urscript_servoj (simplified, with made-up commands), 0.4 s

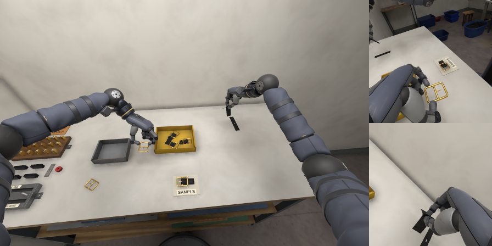R joints 52 31 -32 77 52 -70 0, 689 -222 163, 5 11 -99, 93 36 9, 0, tips 16 41 123, 16 56 124, 6 45 62, -10 43 56, -22 42 51. L joints 78 43 -90 79 127 -78 -53, 475 166 128, -44 1 -90, 0 100 0, 21, tips 17 -21 107, 17 -70 108, 6 -44 67, -10 -42 60, -21 -40 54. Torso joints 768. Base. Head 0 46. Camera 130 0 621, 69 0 -72, 0 -100 0
right: servoj([0.9050, 0.5355, -0.5520, 1.3419, 0.9078, -1.2145, 0.0079])
right: rq_move(255)
right: set_thumb([0.016, 0.041, 0.123])
right: set_index([0.016, 0.056, 0.124])
right: set_middle([0.006, 0.045, 0.062])
right: set_ring([-0.010, 0.043, 0.056])
right: set_little([-0.022, 0.042, 0.051])
left: servoj([1.3581, 0.7515, -1.5781, 1.3835, 2.2248, -1.3653, -0.9323])
left: rq_move(199)
left: set_thumb([0.017, -0.021, 0.107])
left: set_index([0.017, -0.070, 0.108])
left: set_middle([0.006, -0.044, 0.067])
left: set_ring([-0.010, -0.042, 0.060])
left: set_little([-0.021, -0.040, 0.054])
set_torso([0.768])
set_base([0.000, 0.000, 0.0000])
set_head([0.0005, 0.8040])

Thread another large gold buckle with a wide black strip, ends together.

right: servoj([0.9706, 0.5675, -0.4956, 1.5392, 1.1330, -1.3371, -0.1433])
right: set_thumb([0.016, 0.047, 0.121])
right: set_index([0.017, 0.049, 0.122])
right: set_middle([0.006, 0.045, 0.063])
right: set_ring([-0.010, 0.042, 0.056])
right: set_little([-0.021, 0.041, 0.052])
left: servoj([1.5280, 0.7569, -1.5979, 1.4926, 2.2132, -1.0700, -0.3871])
left: rq_move(239)
left: set_thumb([0.018, -0.024, 0.106])
left: set_index([0.018, -0.065, 0.106])
left: set_middle([0.006, -0.044, 0.066])
left: set_ring([-0.010, -0.042, 0.058])
set_base([0.000, 0.000, -0.0002])
